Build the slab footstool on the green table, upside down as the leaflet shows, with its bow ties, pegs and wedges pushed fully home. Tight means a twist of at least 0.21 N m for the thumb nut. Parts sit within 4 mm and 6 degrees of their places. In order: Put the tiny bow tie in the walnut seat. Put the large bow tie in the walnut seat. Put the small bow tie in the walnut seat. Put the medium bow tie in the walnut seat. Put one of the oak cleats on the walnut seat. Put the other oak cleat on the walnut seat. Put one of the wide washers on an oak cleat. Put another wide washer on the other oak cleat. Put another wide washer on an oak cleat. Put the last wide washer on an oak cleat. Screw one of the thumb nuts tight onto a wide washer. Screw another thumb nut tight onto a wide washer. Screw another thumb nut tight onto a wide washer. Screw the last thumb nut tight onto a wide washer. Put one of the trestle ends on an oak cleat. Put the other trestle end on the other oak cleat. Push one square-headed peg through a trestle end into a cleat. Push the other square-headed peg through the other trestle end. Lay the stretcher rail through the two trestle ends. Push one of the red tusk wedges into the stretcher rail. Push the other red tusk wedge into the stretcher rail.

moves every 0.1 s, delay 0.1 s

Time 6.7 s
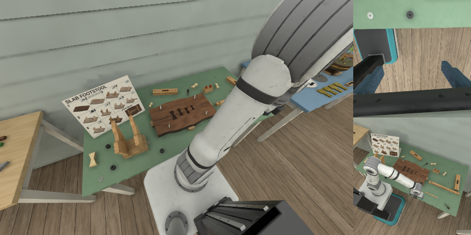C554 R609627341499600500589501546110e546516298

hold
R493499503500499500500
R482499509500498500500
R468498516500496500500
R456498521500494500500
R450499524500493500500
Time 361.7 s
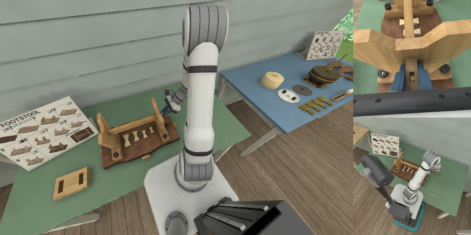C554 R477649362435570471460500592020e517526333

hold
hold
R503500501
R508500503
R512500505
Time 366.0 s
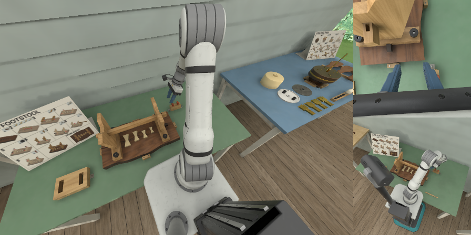C554 R489648395470594486460501592042e514528335

R510545541509500481500
R509544537509500482500
R507538529507500485500
R505529520506500489500
R502516510504500494500
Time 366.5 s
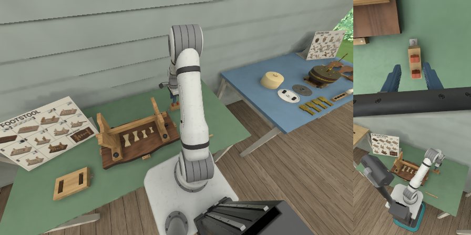C554 R494668412498600498460501592042e506541350

hold
R501501500
hold
hold
hold
R499511499
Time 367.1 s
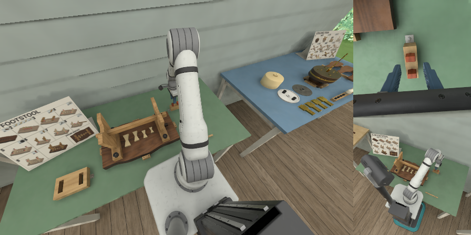C554 R494670413500600500460500591042e506542351

R499522498
R499527498
R499524498
R500515498
hold
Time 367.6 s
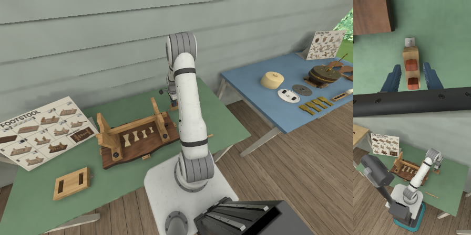C554 R494681412500600500460500592042e505548356

hold
R500499500500500500460
R500500500500500500460
R500500500500500500460
R500500499500500500461
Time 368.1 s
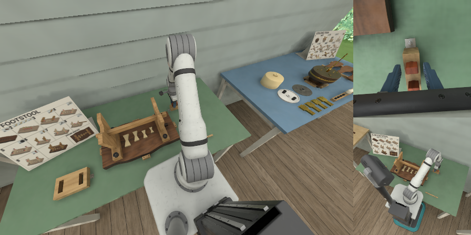C554 R494681412500600500460500592035e505548356

hold
hold
hold
hold
R500488500
R500475500
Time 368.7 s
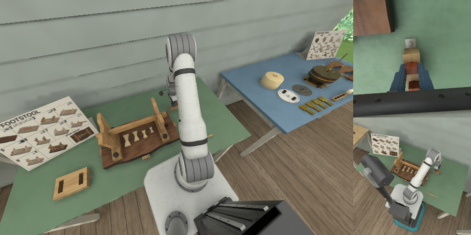C554 R494681412500600500460500592021e505547355

R500464499
R499459496
R496454486
R493452475
R491452468
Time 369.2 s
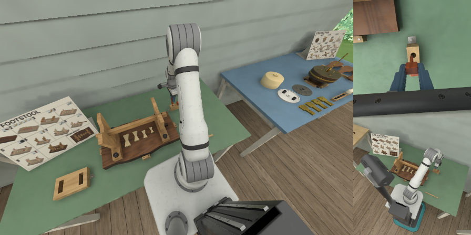C554 R493660408500600500460500592021e506533341

R490454465
R489456462
R488458459
R488461456
R487465455
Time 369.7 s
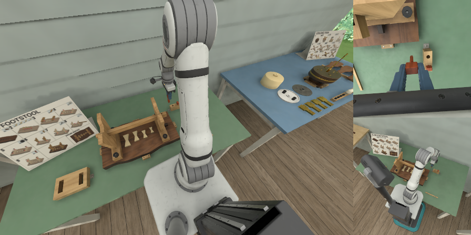C554 R487636389500600501460499592021e508518315

R486473453
R486483452
R488496459
R491505470
R495506484
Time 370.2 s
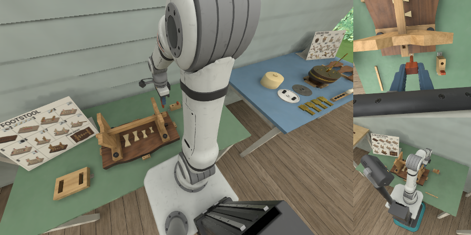C554 R480626366500600501460499592021e511512296

hold
hold
hold
hold
hold
R496505499
